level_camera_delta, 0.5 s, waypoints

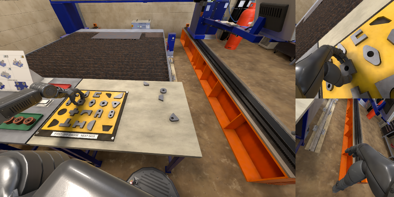R 487 329 87, 0 100 0, 34 0 94, 96, tips 15 -12 123, 21 106 124, 4 106 125, -13 107 122, -28 104 102. L -471 502 451, 0 100 0, -7 0 -100, 39, tips 14 -19 125, 24 -73 126, 7 -74 125, -10 -43 56, -22 -42 51. Base. Head 20 45. Camera 1392, -1 73 69, 100 1 0

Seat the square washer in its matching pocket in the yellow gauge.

R500500500t500500500 L500498501500500500503t500502500i500498500m500498500r500500500l500500500 B500500501
